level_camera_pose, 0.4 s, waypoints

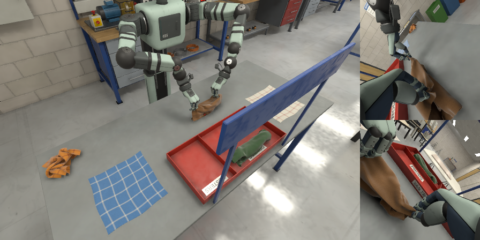R 68 684 758, 2 100 2, 66 1 -75, 0, tips 12 33 104, 18 43 106, 4 43 106, -11 38 102. L 200 689 873, 1 100 1, 69 -2 72, 0, tips 13 -31 105, 18 -42 105, 6 -41 106, -10 -38 102. Base. Camera 770, -1 72 69, 100 1 0
R517671439502600502566501425000t500500500i500500500m500500500r500500500 L550672468501600501569498572000t500500500i500500500m500500500r500500500 B500500500

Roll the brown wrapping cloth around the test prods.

R520667437502600502566500425000t504527486i498483492m500492496 L553669465t503468483i498518491m498510494r500499500
